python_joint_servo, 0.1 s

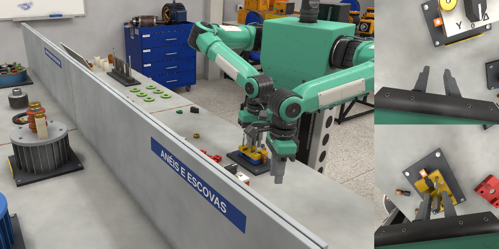R joints 99 -4 -108 80 -77 73 20, 550 144 72, 0 0 -100, 86 -50 0, 23. L joints 105 41 -119 74 -74 75 -9, 708 344 104, 1 0 -100, -62 -79 -1, 31. Torso joints 567. Base. Camera 1447 793 622, -61 -68 -40, -74 67 1
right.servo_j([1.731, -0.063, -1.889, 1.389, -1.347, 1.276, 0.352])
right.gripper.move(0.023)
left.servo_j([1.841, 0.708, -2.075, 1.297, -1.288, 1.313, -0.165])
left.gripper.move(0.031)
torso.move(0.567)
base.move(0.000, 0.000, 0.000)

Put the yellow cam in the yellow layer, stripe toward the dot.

right.servo_j([1.710, -0.068, -1.903, 1.385, -1.364, 1.258, 0.355])
right.gripper.move(0.000)
